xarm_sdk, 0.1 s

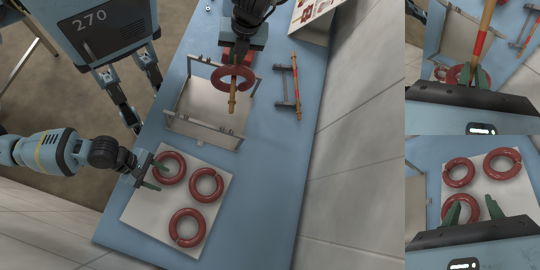R 533 -114 93, 57 43 -70, 60 -80 -1, 56. L 400 231 323, -1 0 -100, 63 78 0, 13. Base. Camera 675 -81 851, -25 21 -95, 54 84 4
right.set_servo_cartesian([532.8, -114.0, 93.2, -179.4, -45.2, 36.1])
right.set_gripper_position(435)
left.set_servo_cartesian([400.3, 231.4, 322.7, -179.8, -0.5, 140.8])
left.set_gripper_position(98)
base.move(0.0, 0.0, 0.0)

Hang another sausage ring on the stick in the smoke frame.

right.set_servo_cartesian([532.8, -114.0, 71.2, -179.4, -45.2, 36.1])
left.set_servo_cartesian([400.2, 231.4, 323.7, -180.2, -0.3, 144.3])
left.set_gripper_position(0)
base.move(0.1, 0.0, 0.0)
